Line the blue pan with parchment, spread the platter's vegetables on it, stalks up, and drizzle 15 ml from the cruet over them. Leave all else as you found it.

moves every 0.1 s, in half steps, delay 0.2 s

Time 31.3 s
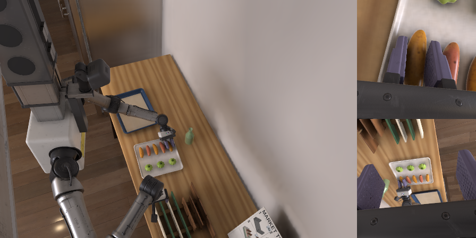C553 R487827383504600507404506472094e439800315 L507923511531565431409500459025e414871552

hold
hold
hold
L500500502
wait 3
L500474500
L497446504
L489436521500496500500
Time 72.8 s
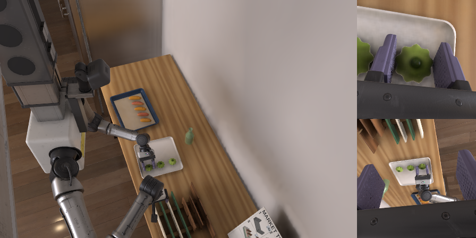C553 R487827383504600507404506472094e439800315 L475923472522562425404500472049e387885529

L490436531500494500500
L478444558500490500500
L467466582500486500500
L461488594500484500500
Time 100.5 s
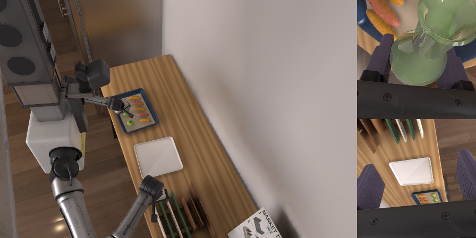C553 R487827383504600507404506472094e439800315 L430911579523582552426549454055e340860566

hold
L500498500
L500498500506500503500
L500496502515500506500
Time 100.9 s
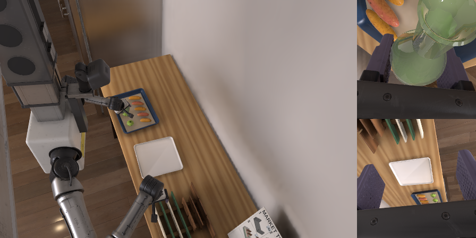C553 R487827383504600507404506472094e439800315 L430911579523582552426549454055e340860566

L500496502519500509500
L500496500517500508500
L500496500513500508500
L500496500509500505500
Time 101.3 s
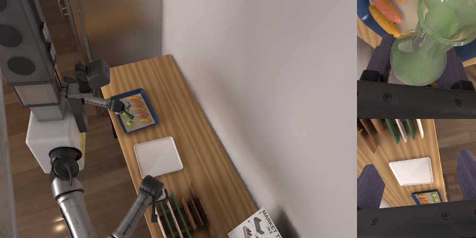C553 R487827382504600507404506472094e439800315 L430910579520578559424550459055e341862565

hold
L498500500498500498500
L497500504496500497500
L496500512e497490510
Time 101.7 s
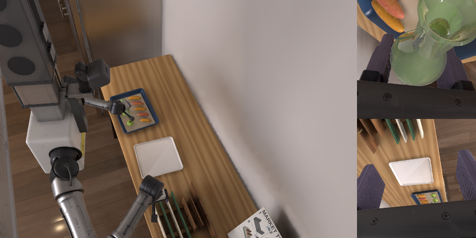C553 R487827383504600507404506472094e439800315 L430910579517575564422550462055e343863564

L493500521e496484516
L489498533e489480519
L482498546e485474522
L473496561506500503500e483470524
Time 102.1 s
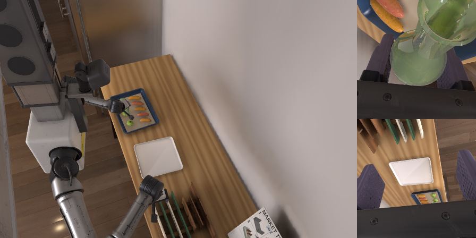C553 R487827383504600507404506472094e439800315 L429910581517576563423550461055e342861566

L471494567510500503500e480466526
L470496560504500503500e479466521
L468500554498500500500e477464519
L467502552496500497500e475464517
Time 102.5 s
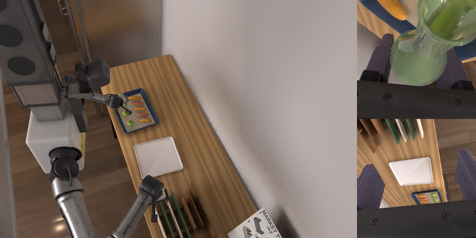C553 R487827383504600507404506472094e439800315 L424910593516574565422550463055e338855571

L464498556500500500500e476464515
L461494563506498503500e480464515
L467492566508500503500e488468516
L479496564e496474518
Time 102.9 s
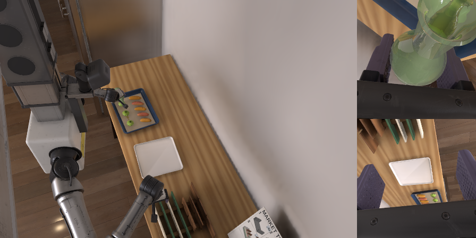C553 R487827383504600507404506472094e439800315 L416910607516574565422550462055e332845575

L494498560e507482519
L512498556e521490523
L531498557e537498527
L551496557504500503500e552506529
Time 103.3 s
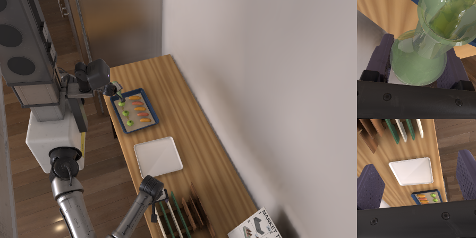C553 R487827383504600507404506472094e439800315 L412909619516573567421550464055e332841578

L563494553e563512529
L569494540e563516523
L564498521e559518514
L557500498e548520505
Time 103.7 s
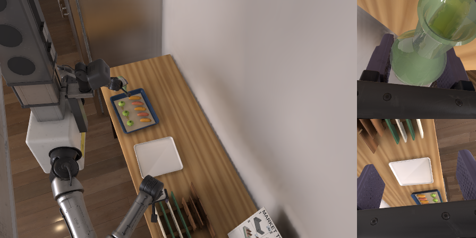C553 R487827383504600507404506472094e439800315 L422909631515572568421550465055e342842584

L547502478498500498500e534520499
L535502462496500497500e519520493
L527502453e512520489
L521500446e508520487
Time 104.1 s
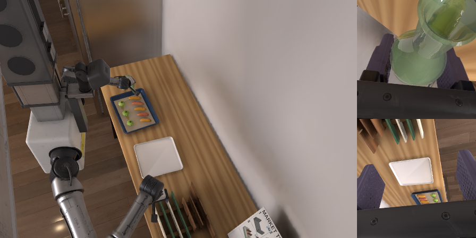C553 R487827383504600507404506472094e439800315 L435909632515572568421550464055e353846586

L520498446e508522485
L521498448e510522483
L523500449e514524484
L523498449e516524484
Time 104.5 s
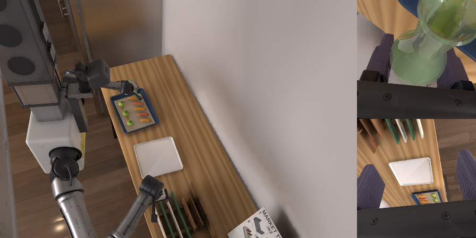C553 R487827383504600507404506472094e439800315 L440909621515573567421550464055e355851583

L523500447e517524482
L525498449e521524483
L525500449e521526481
L523500449e521526481
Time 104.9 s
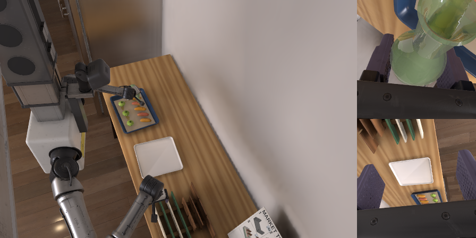C553 R487827383504600507404506472094e439800315 L445909610515573567421550464055e358856580

L521500448e521524479
L523500451e521524479
L523500453498500498500e521522479
L520500460e519518482
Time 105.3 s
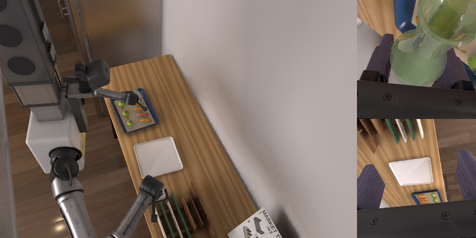C553 R487827383504600507404506472094e439800315 L450909597515573567421550464055e364863574

L515500466500500500500
L512498473
L509498479
L506498487502500500500
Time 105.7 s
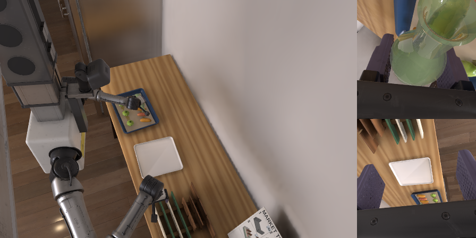C553 R487827383504600507404506472094e439800315 L454909589516573566422550463055e366866571

L505500493498500500500
L503506496487500494500
L500508500475500489500
L498508500470500486500e477490509
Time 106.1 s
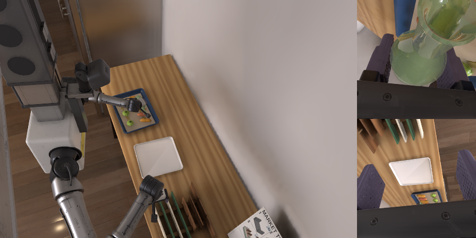C553 R487827383504600507404506472094e439800315 L455909586516573566422550463055e368867569

L511500491470500484500e485492506
L532486474468500483500e506502497
L550478460468500483500e523510491
L557476455468500483500
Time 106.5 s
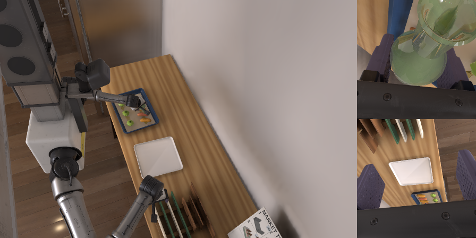C553 R487827383504600507404506472094e439800315 L456911585524583550427549453055e364866570

L559476454468500483500
L568476449468500483500
L572480447468498483500
L565486452470494482500e542520471
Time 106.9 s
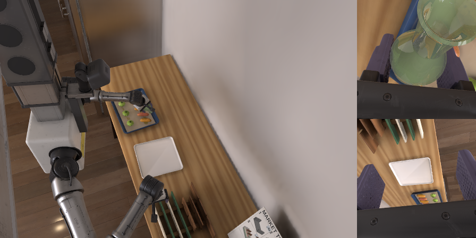C553 R487827383504600507404506472094e439800315 L468906576534590529433545441055e370869567

L563492456472490480500e537520467
L569496453473488478500e544524458
L578496446473488478500e551524449
L581496442475488478500e554522445
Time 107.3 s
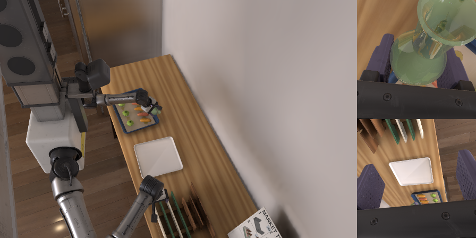C553 R487827383504600507404506472094e439800315 L482903565546588510441538429055e380874560

L581496442474486480500e554518445
L580496444472486480500
L582496445473488478500
L582496445475488478500
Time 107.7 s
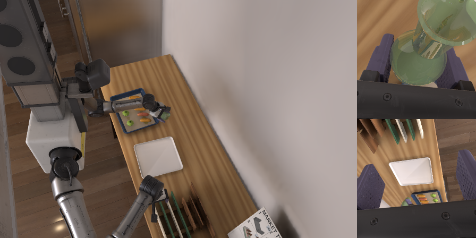C553 R487827383504600507404506472094e439800315 L502902552560580496456530415055e395879546

L580496444475486478500
L580494444473486478500
L580494446472488480500e553492453
L578496448474488480500e552488457
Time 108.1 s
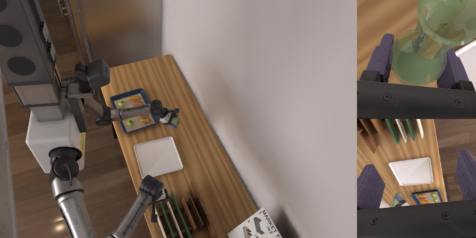C553 R487827383504600507404506472094e439800315 L518902541571569489466519408055e404880536

L562496460480490483500
L531498480489494490500
L506500497
hold
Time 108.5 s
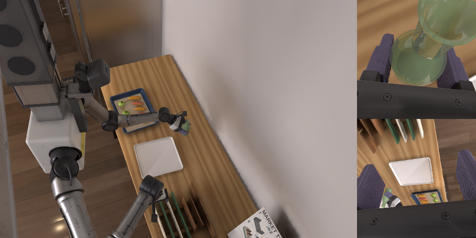C553 R487827383504600507404506472094e439800315 L534901530581556483476505403055e415878526

hold
L513504492495496495500
L524512485489494492500
L525526483491496493500
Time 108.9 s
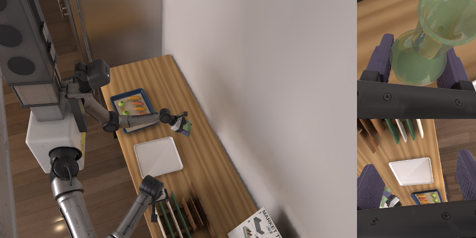C553 R487827383504600507404506472094e439800315 L535901530582554483477504403055e416878525

L518538488
L507548493
L502548498
L500544500
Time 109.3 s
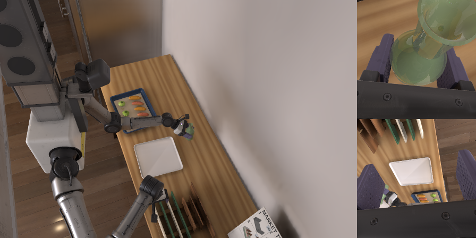C553 R487827383504600507404506472094e439800315 L539906527585550483480500402055e419877523

L500536502
L500520502
hold
hold
